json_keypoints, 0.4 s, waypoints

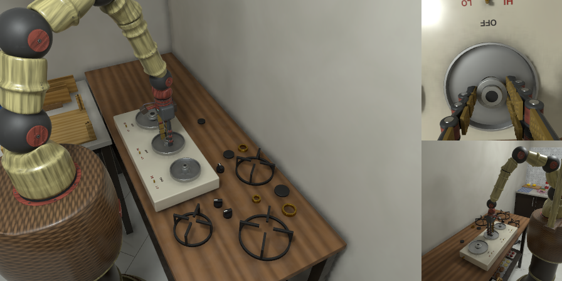R 417 322 106, 0 0 -100, -19 98 0, 42. Base. Camera 310 -748 1008, 20 73 -66, 96 -27 -1
{"arm": {"points": [417.2, 322.1, 225.8, 422.6, 291.5, 105.9, 410.9, 352.0, 105.8]}, "base": [0.0, 0.0, 0.000]}

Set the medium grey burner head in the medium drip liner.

{"arm": {"points": [416.5, 321.7, 225.0, 423.4, 283.7, 105.1, 408.8, 359.1, 104.9]}}
